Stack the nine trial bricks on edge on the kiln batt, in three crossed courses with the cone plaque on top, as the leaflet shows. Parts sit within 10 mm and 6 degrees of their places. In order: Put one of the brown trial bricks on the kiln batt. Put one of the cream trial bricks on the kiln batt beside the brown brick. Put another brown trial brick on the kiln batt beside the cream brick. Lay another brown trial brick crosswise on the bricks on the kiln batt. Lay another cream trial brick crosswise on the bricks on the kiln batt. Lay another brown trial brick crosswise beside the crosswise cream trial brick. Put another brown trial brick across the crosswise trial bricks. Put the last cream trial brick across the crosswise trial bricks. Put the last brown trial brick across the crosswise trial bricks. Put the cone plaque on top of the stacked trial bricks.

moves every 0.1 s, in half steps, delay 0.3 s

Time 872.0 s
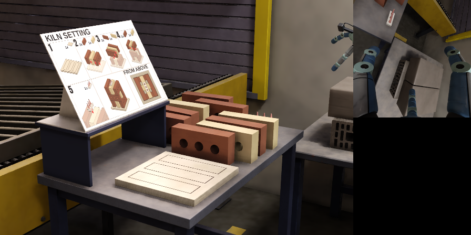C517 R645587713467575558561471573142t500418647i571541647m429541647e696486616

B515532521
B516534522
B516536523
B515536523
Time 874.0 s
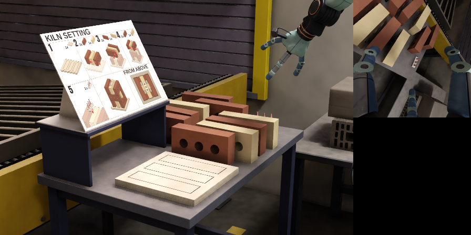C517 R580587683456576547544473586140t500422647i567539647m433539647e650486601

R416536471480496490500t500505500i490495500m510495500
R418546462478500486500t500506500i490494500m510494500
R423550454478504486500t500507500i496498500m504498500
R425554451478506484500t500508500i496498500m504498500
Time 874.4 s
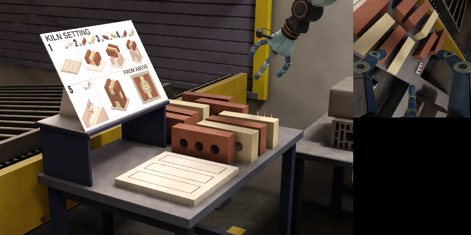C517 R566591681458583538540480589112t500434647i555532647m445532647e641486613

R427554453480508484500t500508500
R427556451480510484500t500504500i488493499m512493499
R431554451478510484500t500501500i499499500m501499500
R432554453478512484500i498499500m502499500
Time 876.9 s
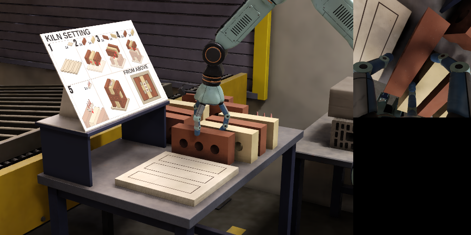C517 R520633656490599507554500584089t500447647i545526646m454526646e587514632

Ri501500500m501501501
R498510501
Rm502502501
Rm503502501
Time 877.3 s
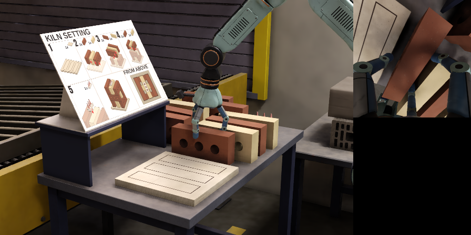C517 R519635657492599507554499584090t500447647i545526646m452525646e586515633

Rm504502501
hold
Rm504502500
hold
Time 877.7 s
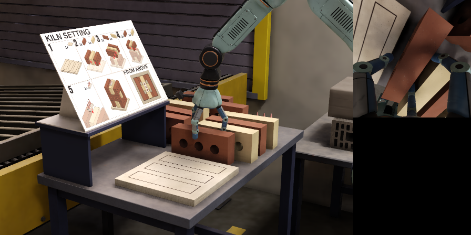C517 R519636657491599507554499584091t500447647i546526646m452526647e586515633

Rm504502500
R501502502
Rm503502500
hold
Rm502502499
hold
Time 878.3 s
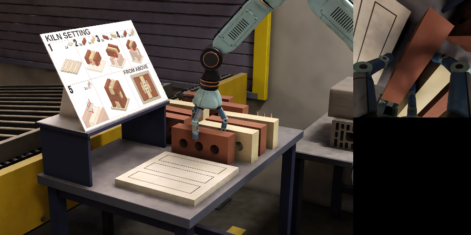C517 R519636657491599507554499584089t500447647i546526646m455526647e586515633

Rt500501500i499499500m502501499
Rt500512500i489494500m511494500
hold
Rt500512500i501500500m510493500
Rt500512500m510493500
Rt500512500i505502500m510492500
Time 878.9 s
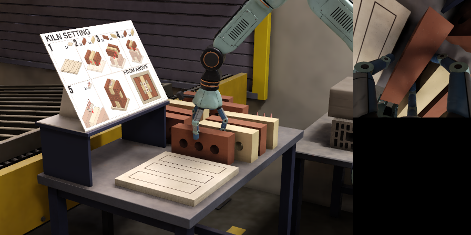C517 R520636657490599507554499584074t500456647i540524647m462524647e586515633

Rt500499499m510492499
Rt500498499m510490499
Rt500512497i490494499m510490496
Rt500527492i473484493m524482489
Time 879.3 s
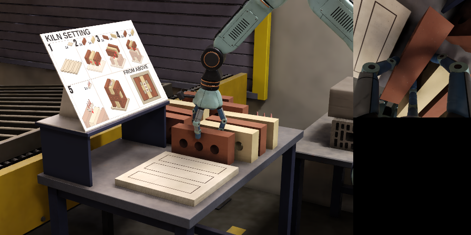C517 R520636657490599507553500585071t500462648i544526647m466524648e586515633

Rt500537484i460477483m536475478
R498496501t500538482i466476484m535472477
R500490500t500539481i478476488m526471481
R500478500t500537483i489475492m516471486
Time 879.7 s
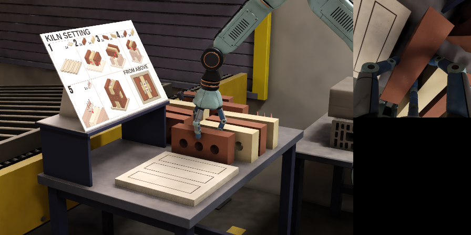C517 R519636657490599507553500585053t500464647i527523644m478523644e586515633

R498464501i490475492m514470487
R496446495
R494436483i489474491m512469487
R491428461t500538482i490474491m511469487
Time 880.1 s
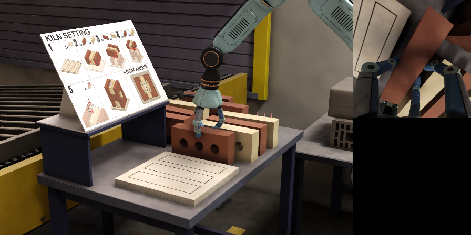C517 R519634657491599507553499585047t500463647i522521643m485522643e587514633

R483432438
R477448424i493474492m510469488
R475466418m509468488
R478482427i495474492m508468488
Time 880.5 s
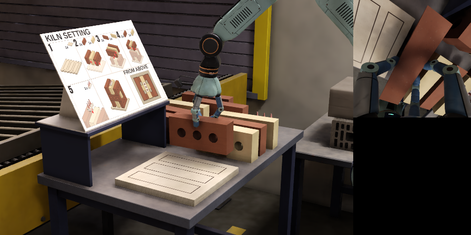C517 R517622649490599507553499585046t500461647i522520644m484520643e591509628

R485498444
R492508465i497475492m506469488
R497510484
R501506497t500542481i498474493m505469489
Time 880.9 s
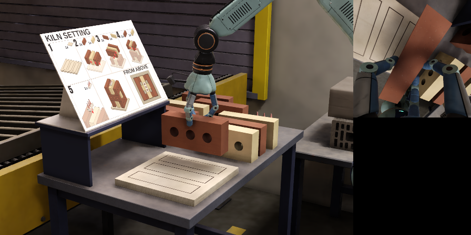C517 R511620634491599507554499584046t500460647i522518644m484519643e589509622

hold
hold
hold
Ri499473492
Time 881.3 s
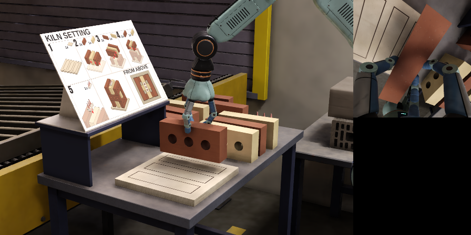C517 R511623632491599507554499584046t500459647i523518644m484518643e587511621

hold
hold
R501488497
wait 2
R502490499
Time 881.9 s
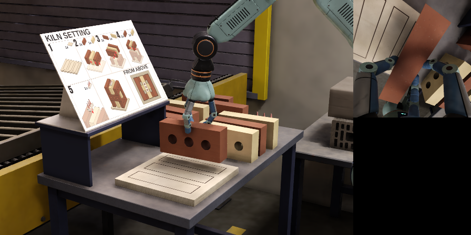C517 R511623632491599507554499584046t500459647i523517644m484518643e587511621

R503500501497502503500
R503512501497504503500
R503518501499504503500
R503518501499502503500
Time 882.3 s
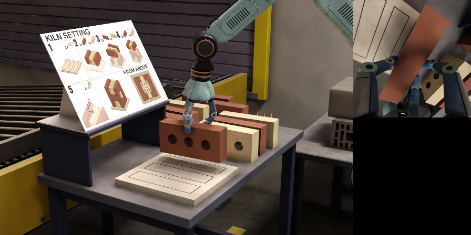C517 R511624632490599507554500584046t500459647i523517644m484518643e587511621

R500510500t500542482i478483486m522478482
R502506499
R502500499
R502496499i484480489m520475482
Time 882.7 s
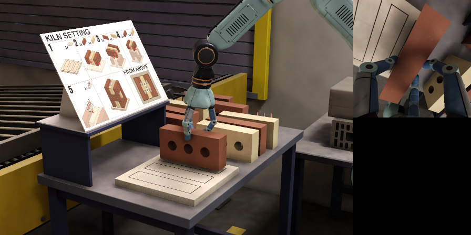C517 R511630632489599506556501583046t500459647i522518644m485519643e585513622

R502496499
Ri485478490m517474484
hold
hold
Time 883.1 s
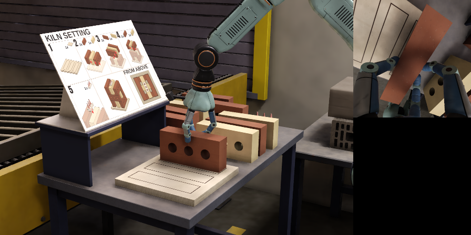C517 R511631632489599506555501583044t500461647i518520642m487521642e584514622

R503506501502500499500t500521494i491491496m511487493
Rt500501500i499500500m501500500
R501504502501498497500t500498500i502501500m498501500
R501502504t500496500i504501500m496501500
R503496501t500491499i514504502m482506502
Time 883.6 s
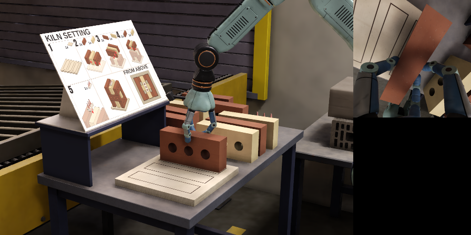C517 R511631632488599507555501583044t500461647i518521642m488521642e584514622

R503490501t500482499i526507503m470508504
R500478500t500487499i522505503m474505503
R501466502t500497500m484501502
R508458506500498500500i506500501m493499501
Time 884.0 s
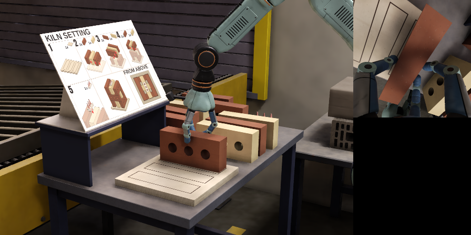C517 R511630632489599507555500584061t500453647i526523644m477525644e585513622

R518456515t500504500
R536468532t500502500m498499500
R554482549499502498500
R566494560
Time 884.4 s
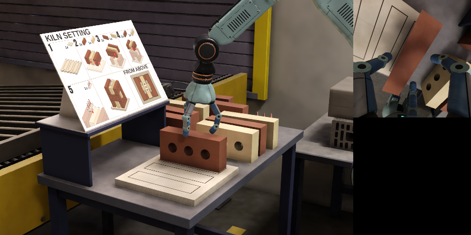C517 R513621634489599507554500584090t500446647i545527646m455527647e589509622

R572504564500502500500
R575508568501502497500
R575510566501504497500
R566510558
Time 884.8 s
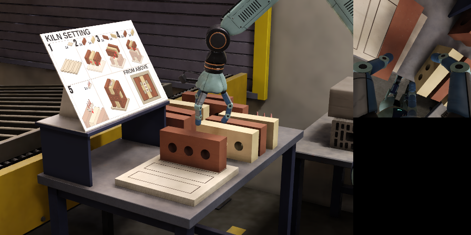C517 R525619644489599507555500584090t500447646i546527647m454527647e599503626

R555510551
R539506535
R524504521
R511502509
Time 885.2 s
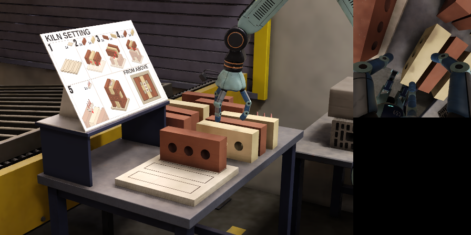C517 R540622657490599507556500583090t500447647i546527647m454527647e605500630

hold
hold
hold
hold
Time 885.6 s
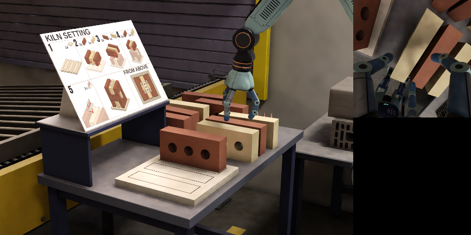C517 R545622662490599507556500583090t500447647i546527647m454527647e607499631

hold
R498502501
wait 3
R494510502500502500500
R489522504
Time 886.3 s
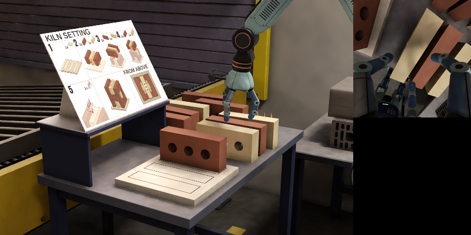C517 R545623662490599507556500583090t500447647i546527647m454527647e606499631

R487534506
R486540509
R488534508
R491528505500500500500
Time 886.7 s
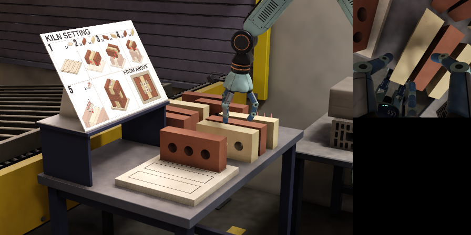C517 R543626662490599507557500582090t500447647i546527647m454527647e603502633

R495522504
R495518504
R494516502
R494514502
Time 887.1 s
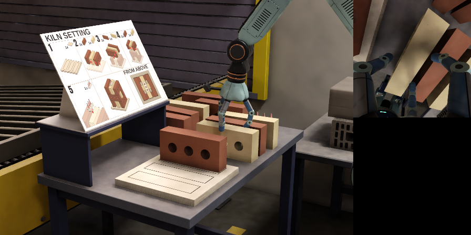C517 R541634664491599507557499582090t500447647i546527647m454527647e598506635

hold
hold
hold
Rt500512500i490494500m511494500
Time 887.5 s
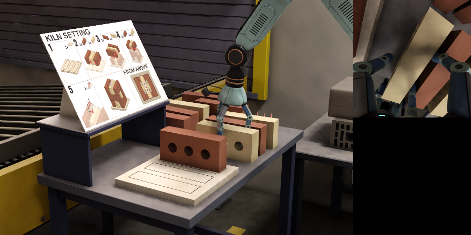C517 R540636664491599507557499582090t500447647i546527647m453527647e596508636

hold
Rt500512500i501500500
Rt500512500m510494500
Rt500512500m510494500
Rt500499500m510493500
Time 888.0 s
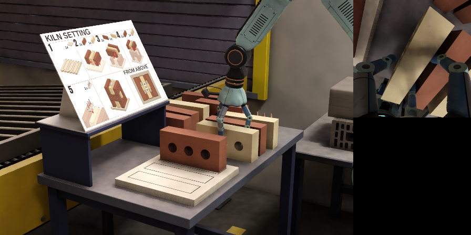C517 R540636665491599507557499582076t500457647i540525647m457525647e596508636

Rt500498499m510492499
hold
Rm510492499
Rm510492499
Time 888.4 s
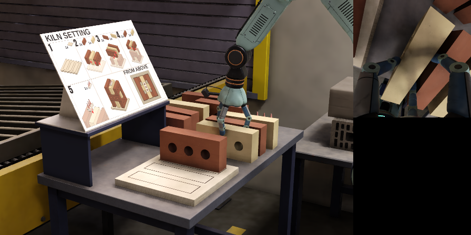C517 R540636664491599507557499582074t500462647i544526647m461525648e596508636

Rm510491499
Rm510491499
Rm511491499
Ri499499500m502495499
Rt500514497i482490497m516486494
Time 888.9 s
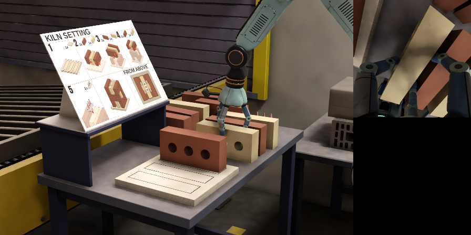C517 R540636664491599507557499582072t500461646i545526647m465523648e596508636

Rt500527491i466481490m531477484
Rt500534485i459476482m541472474
Rt500534485i472477487m533472478
R497496499t500540481i482476489m524470482
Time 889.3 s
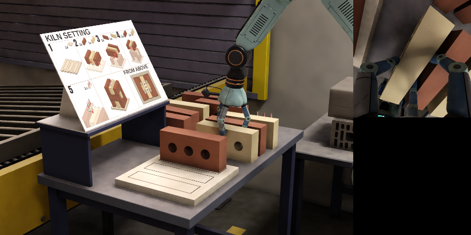C517 R540636665491599507557499582059t500463646i533523645m473523646e596508636

R498490501t500538483i489475491m515469486
R498480501i489474491m514468486
R498466501
R496444495t500540482i490475490m512467485
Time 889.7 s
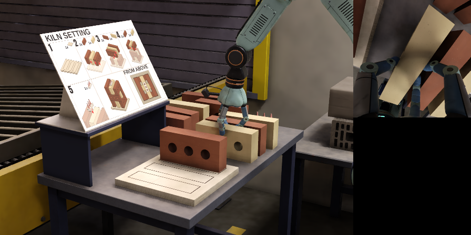C517 R540636664491599507557500582045t500462646i520521643m486521642e596508636

R492424488i490475491m511467486
R483402474i491475491m510467486
R470400460i493474491m509466486
R459408448
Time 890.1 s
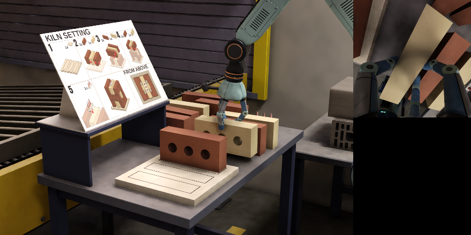C517 R539627663491599507557499582045t500460647i521519643m486519643e600504633

R456418443i495474492m508466486
R452420438t500542481i496474492m506465487
R451428434
R447442429498498501500i497473492m505466488
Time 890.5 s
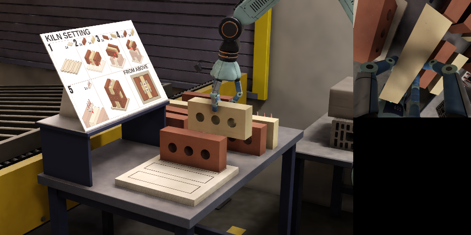C517 R531609653491599508557499582045t500459647i521518644m486518643e605499627

R443456424
R441474418
R441486418
R444500422499498503500
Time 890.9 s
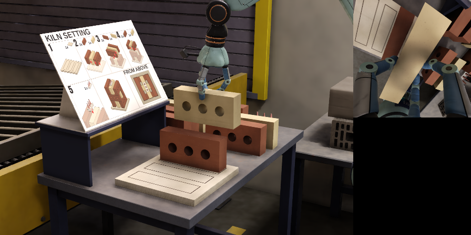C517 R519598638492599508556498583045t500459647i523517644m487518643e602500622

R446516425
R453536436
R463560451
R475570468
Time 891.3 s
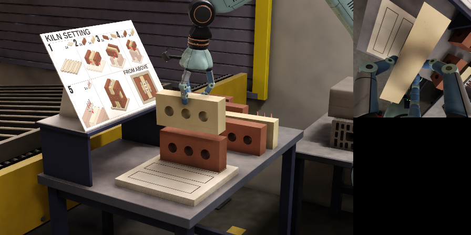C517 R506600621492599508556498583045t500459647i523517644m487518644e591506616

R485568482t500542482i475482484m523476479
R493554492
R499534498
R502514499i482481487m519476481
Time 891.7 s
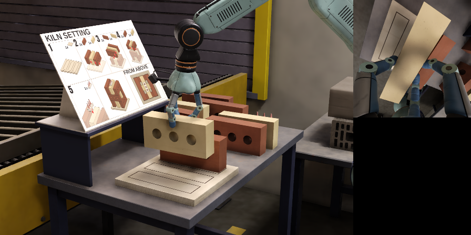C517 R499616613492599508556498583044t500459647i522517644m488518643e581515613

hold
Ri485481488m517476483
hold
hold
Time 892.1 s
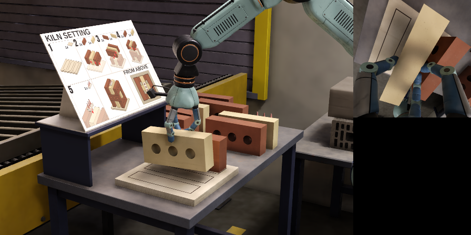C517 R498623613491599508556498583040t500460647i514519641m493519641e579518612

hold
hold
R503486501
hold
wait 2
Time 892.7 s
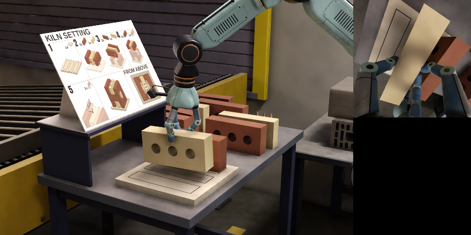C517 R498623613491599508556499583040t500460647i514519641m493520641e579518613

R504502501499502504500
R507514502499504509500
R508518506499504509500
R506516506498504507500
R506512504
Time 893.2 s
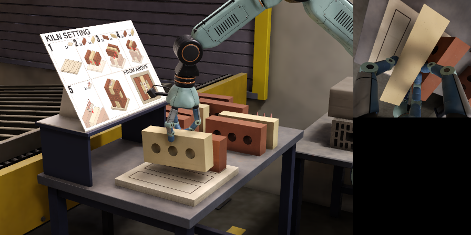C517 R499625613489599508556500583040t500460647i514519641m493520641e579517613

R505508503
R504500501
R504496501
R502496499
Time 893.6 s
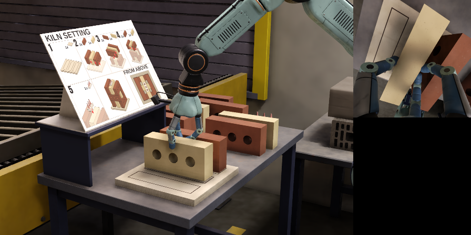C517 R499630614486599507558502581040t500460647i514519641m493520641e578518614

hold
hold
R502506499t500522494i491491495m510489493
Rt500500501i499500500m501500500
R503504501499498498500t500497500i502501501m498501501
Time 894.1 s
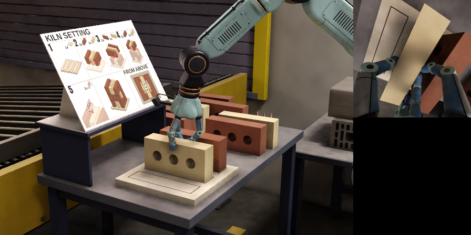C517 R500631614486599507558503581040t500460647i514519641m493520641e578518614

R501502504499496498500t500496500i505501501m495501501
R501498502499494498500t500491499i515505503m481507503
R503490501t500483499i528507504m467508505
R503478501t500489499i523505503m472506504
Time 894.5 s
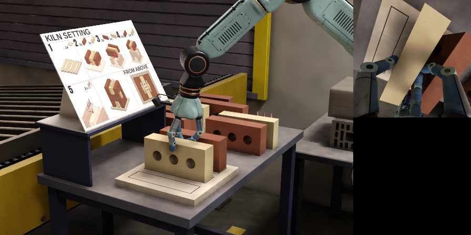C517 R500631615486599506557503582045t500457647i515521642m492522641e578518614

R501466502t500499500i515502502m481500502
R507454508500498500500t500505500i507500501m491498501
R520452521
R537462542501498502500m497499500
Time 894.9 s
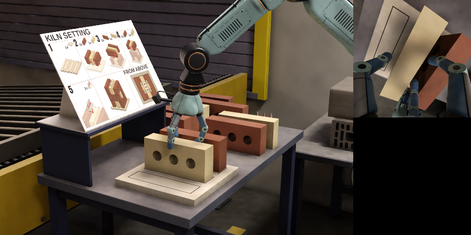C517 R500625615486599506555503583085t500446647i541526646m460527646e580516614

R556478561502498506500t500501500
R566488571504496511500
R572496577505496515500
R574500576508496516500
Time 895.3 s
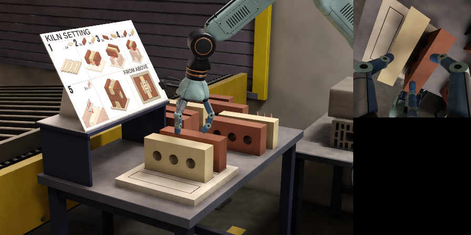C517 R508619623484598506554504584086t500448647i543526647m456526647e589508618

R575502578508496518500
R574504576508496518500
R573504575510498518500
R574504576512500517500
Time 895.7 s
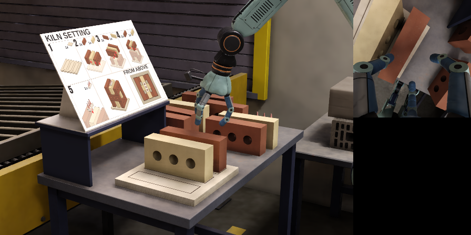C517 R524618640470595510551507586086t500449647i544526647m456526647e604499623

R575504578513502519500
R575504578515502518500
R572504577516504516500
R565504573515508512500
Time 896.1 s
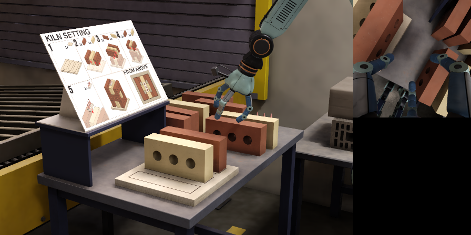C517 R540619656457589518549507587086t500449647i544526647m456526647e615494626

R556502566513510508500
R541502545511508503500
R526500527508506499500
R513500515
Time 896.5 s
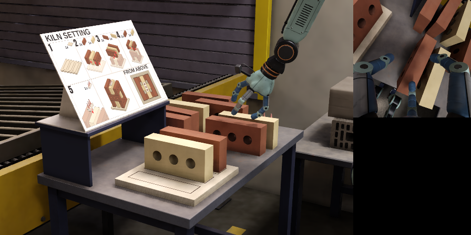C517 R554620671449582528552503585086t500449647i544526647m456526647e619493629

R502500506502502499500
hold
hold
hold
